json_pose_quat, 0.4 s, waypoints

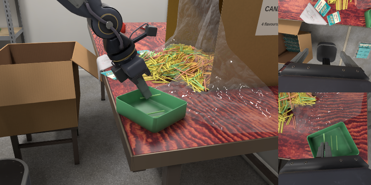R 678 -279 56, 49 10 -87, 20 -98 0, 3. L 482 87 312, 0 0 -100, 0 -100 0, 110. Camera 510 -852 327, 23 88 -41, 97 -24 3
{"right": {"position": [0.678, -0.279, 0.056], "rotation": [0.025, -0.961, -0.096, -0.257], "gripper": 0.003}, "left": {"position": [0.482, 0.087, 0.312], "rotation": [0.000, -1.000, 0.000, 0.001], "gripper": 0.110}}

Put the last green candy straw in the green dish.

{"right": {"position": [0.678, -0.287, 0.023], "rotation": [0.026, -0.961, -0.096, -0.257], "gripper": 0.018}}
